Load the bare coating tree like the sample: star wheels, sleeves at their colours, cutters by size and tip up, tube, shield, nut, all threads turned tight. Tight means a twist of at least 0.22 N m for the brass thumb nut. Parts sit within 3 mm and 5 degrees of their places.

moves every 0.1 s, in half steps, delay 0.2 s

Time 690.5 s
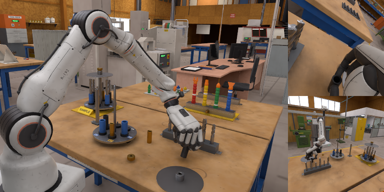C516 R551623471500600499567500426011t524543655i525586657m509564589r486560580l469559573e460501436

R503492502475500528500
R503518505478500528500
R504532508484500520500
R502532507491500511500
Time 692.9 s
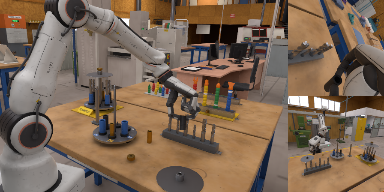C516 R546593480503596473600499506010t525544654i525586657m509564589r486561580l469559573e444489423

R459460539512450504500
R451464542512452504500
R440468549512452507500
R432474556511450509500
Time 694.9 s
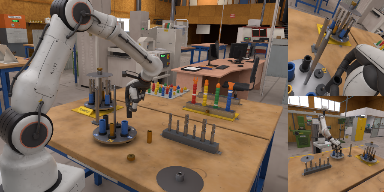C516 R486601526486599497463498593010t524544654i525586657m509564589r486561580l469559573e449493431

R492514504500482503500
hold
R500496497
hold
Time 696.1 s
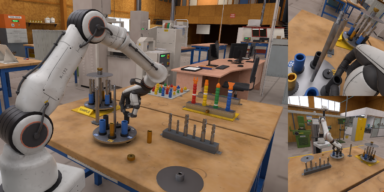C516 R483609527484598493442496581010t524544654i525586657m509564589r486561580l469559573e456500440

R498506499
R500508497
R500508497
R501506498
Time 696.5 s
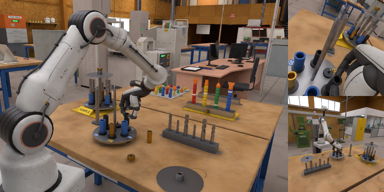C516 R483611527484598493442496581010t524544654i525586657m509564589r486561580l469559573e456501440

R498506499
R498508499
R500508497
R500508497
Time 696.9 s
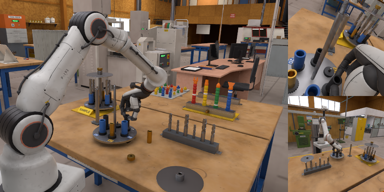C516 R483613527484598493442496581010t524544654i525586657m509564589r486561580l469559573e457502441

R500506497
R498504499
hold
hold
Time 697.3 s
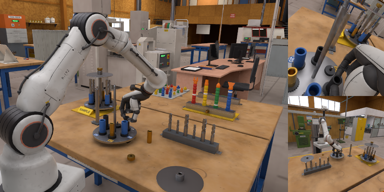C516 R483616527484598493442496581009t524544654i525586657m509564589r486561580l469559573e457502441

Rt502509497i502491496
R500498497t501503499i501497499
Rt500499500i500501500
R500494497t500499500
R498486499t500498500i500501500
R498476499t500498500i500502500
R498472499t500494500i499506499m500499502r500499502l500499502
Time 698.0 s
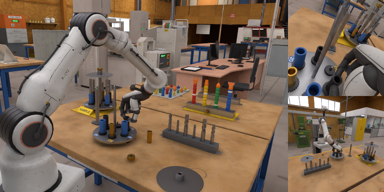C516 R484615527484598493442496581012t524543655i525588658m509564589r486561580l469559573e457502441

R500476497t500496500m500499508r500500505l500498505
R498484499t500499500m500499508r500498505
Rt500502500m500500509r500497509l501498507
Rm500500508l501499506
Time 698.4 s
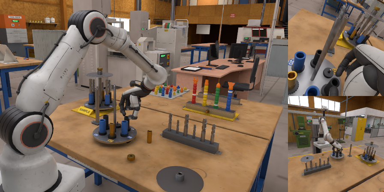C516 R483611527484598493442496581019t524538655i525593657m509563592r486560582l469558575e456501440

Rm500500507r500499507l501499506
Rr500500502l501500501
Rt501496505i500504506m499500507
Rt500482517i497522519m498503528l500500499
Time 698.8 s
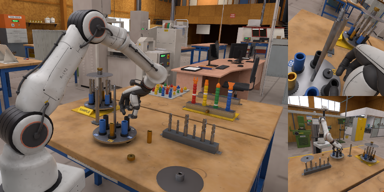C516 R483610527484598493442496581018t524540655i524594657m509562603r486557591l469556582e456501440

Rt501464522i504541521m497531559r500500501
Rt500455514i507541511m498577562l500500501
Rt497464503i506526501m500573539r500500502l501500502
Ri506509499m503543510
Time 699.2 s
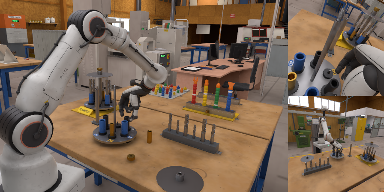C516 R483610527484598493442496581053t524520673i523620677m507567639r486557592l469556583e456501440

Ri504505499m503521500
hold
hold
hold
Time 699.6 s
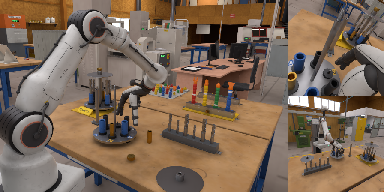C516 R483610527484598493442496581135t522485675i532644678m508639678r486557594l470555584e456501440

hold
R507478495t500508502i500497501m500497500
R513456490500500497500t500513502i500492501m500491500
R533450478503500493500t500515501i500488501m500488500
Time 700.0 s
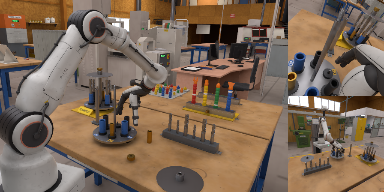C516 R483610527484598493442496581137t521485675i533648677m509649678r486557594l470555585e456501440

R550462466504500488500t500511500i501490500m500488500
R570488454506500487500t500509499i501491499m500488500
R578516447506498487500t500511500i500490500m500488500
R581544444506498487500t500513500i500489500m500488500
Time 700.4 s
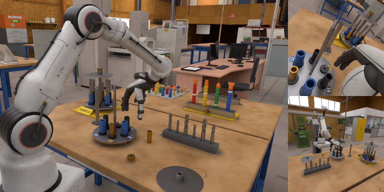C516 R493601522490599496442498581112t522502677i534634679m509635678r486557594l470555585e455497435

R571554447504500488500t500512500i500488500m500488500
R553548456502500491500t500510500i500489500m500488500
R531534468t500509500i500489500m500488500
R515518481t500509500i500488500m500488500
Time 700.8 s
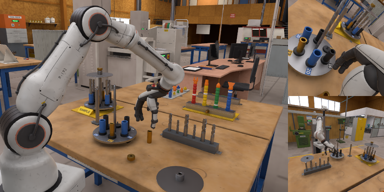C516 R510610511499600500441500581082t522517677i534619678m509619678r486557594l470555585e460498431

Rt500509500i500488500m500488500
R498498499t500509500i500487500m500489500
Rt500509500i500494500m500495500
Rt500503500i500495500m500496500
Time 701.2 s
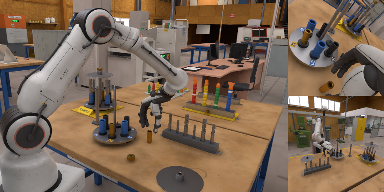C516 R513614508500600500441500581055t522528677i534604678m509603678r486557594l470555585e463500431

Rt500503500
R498502499t500503499i500496499m500497499r500500499l500500499
R498508499t500504500i500495500m500496500r500500499l500500501
R497518500t500504500i500495500m500495500r499500500l500500501
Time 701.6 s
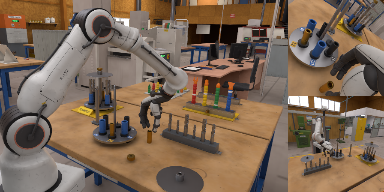C516 R513614508500600499441501581043t522534677i534597678m509598678r486557594l470555585e463500431

R497530500t500503500i500496500r500500501
R498532499t499504500i500494500m500495500
R498526499t499504500i500495500m500495500l501500499
R500514497t500504500i500495500m500495500
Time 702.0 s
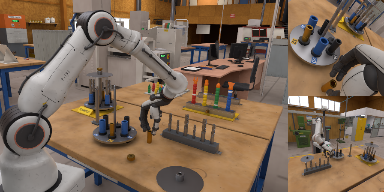C516 R513619508500600499441501581033t522539677i534592678m509593678r486557594l470555585e464501432

Rt500504500i500494500m500495500
R497498498t500504500i500495500m500495500
Rt500504500i500494500m500495500
R498498499t500505500i500500499m500495500
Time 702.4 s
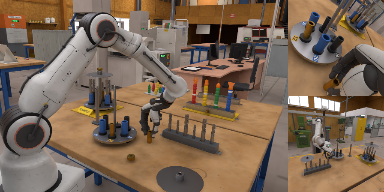C516 R513622508500600499441501581021t521544677i534585678m509586678r486557594l470555584e466503433

Rt500501500i500498500m500499500
Rt501508497i499495498m500497498r500500497l500500498
Rt501514495i498491497m500494496r500500496l500500496
Rt501513496i498493497m500495497r500500496l501500496
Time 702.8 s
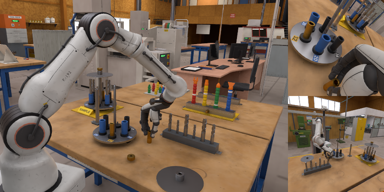C516 R513622508500600499441501581016t521546677i534583678m509583678r486557594l470555584e466503433

R498490499t501513497m500495498r500500496l501501496
R498476499500498500500i499493498r500500496l501501496
R492460504501490498500m499494498r500500496
R482446513501480498500t501513496r500501496l500501497
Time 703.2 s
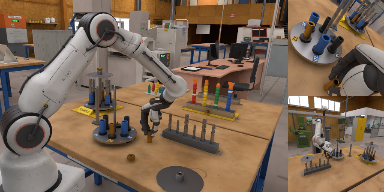C516 R513621508500600499441501581014t521547676i533581678m509583677r486557589l470556579e465503433

R464436532500470500500t501515495i498491497m499493497r499501496l500501497
R442430553500464503500t502517495i498490497m500492497r499501496l500501497
R433436572500462503500r499501497l500501497
R433448587499460502500r500502497l500501498
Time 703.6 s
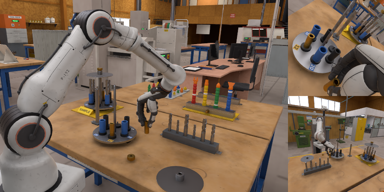C516 R507609513501600500428500569013t521548676i534581678m508582678r486558583l470558575e462501433

R433470590500462503500m500492496l500501499
R433492580500466503500
R423508558500470503500r499502499
R405516532502472504500
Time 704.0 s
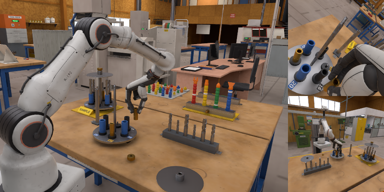C516 R495600529500600500413500548013t521548676i534581678m509582678r486559580l469559573e460506444

R408518506502476504500
R429518489502482501500
R458512485502490501500
hold
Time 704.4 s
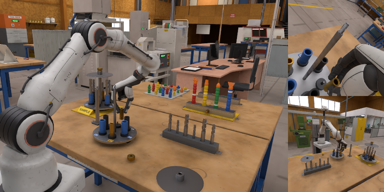C516 R474604538498600500404498526013t522547676i534581678m509582677r485561580l469559573e455508452

hold
R502498497
hold
hold
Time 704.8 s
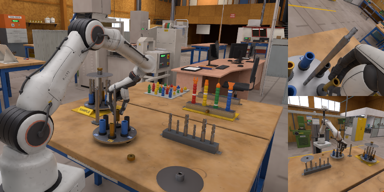C516 R470606536498600501403498524013t522547676i534581678m509582677r485561580l469559573e452507451

hold
R498498496
R498500496
R498504499
R498508499
R500508497
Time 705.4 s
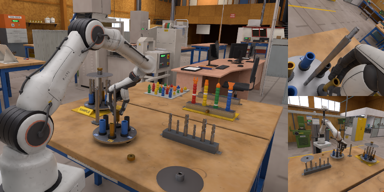C516 R470606536498600500403498524013t522547676i534581678m509582677r485561580l469559573e453507451

R500508497
R500508497
R498508499
R498508499
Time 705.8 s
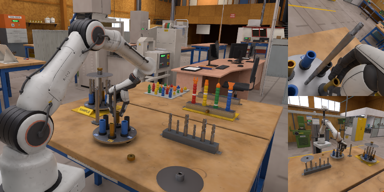C516 R470608536498600500403498524013t522547676i534581678m509582677r485561580l469559573e453507452

R500508497
R500508497
R501508498
hold
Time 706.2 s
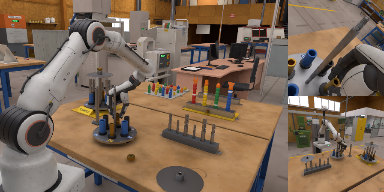C516 R470611536498600500403498524013t522547676i534581678m509582677r485561580l469559573e453508452

R500500497
hold
hold
Rt501513496i498493497m499495497
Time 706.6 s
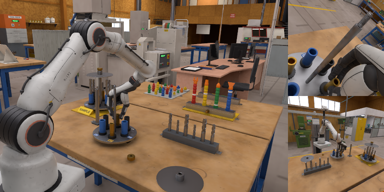C516 R470612536498600501403498524013t522547676i534581678m509582677r485561580l469559573e453508452

Rt500504499i499498499m500498499
R500498497t500499500i500501500m500501500
R500494497t500499500i500501500
R500480497t500498500i500502500m500502500
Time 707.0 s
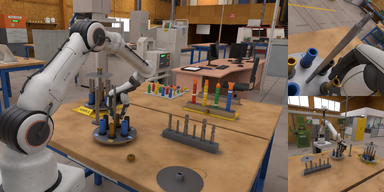C516 R470612536498600501403498524014t521547676i534581678m509582677r485561580l469559573e453508452

R498466499t500498500i500502500m500502500
R501462498500506500500t500495500i500507500m500507500r500499502l500499502
R507470498500512500500t500493500i500511500m500510500r500498506l500500504
R526468493500522500500t500496500m500508500r500498505l501498504
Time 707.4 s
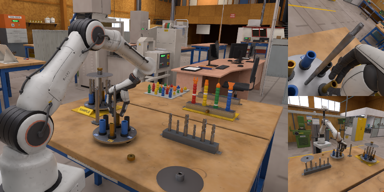C516 R470607536498600501403498524020t521544676i534584678m509585677r485561580l469559573e453507451

R548464488500534500500r500498509l501497508
R571464482500542500500
R589470479500546497500r500499506l501499506
R603476480500548497500r500500503
